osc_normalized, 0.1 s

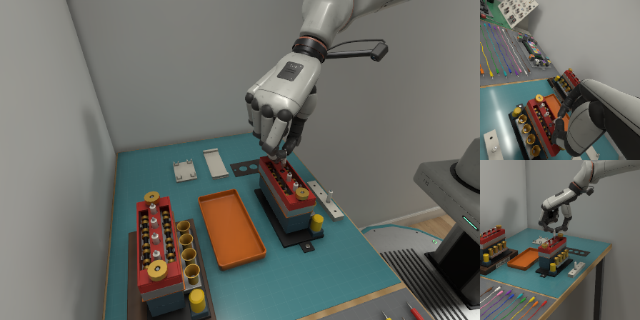R 689 44 144, 5 4 -100, 76 65 6, 0, tips 24 53 154, 26 78 156, 9 64 89, -15 60 80, -31 59 73. Base. Camera 845 469 462, -13 -80 -59, -99 16 1

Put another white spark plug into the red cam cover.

[0.001, -0.001, -0.014, 0.000, 0.000, 0.000, 0.99, 0.000, 0.000, 0.000, 0.000, 0.000, 0.000, 0.000, 0.000, 0.000, 0.000, 0.000, 0.000, 0.000, 0.000, 0.000, 0.000, 0.000, 0.000]
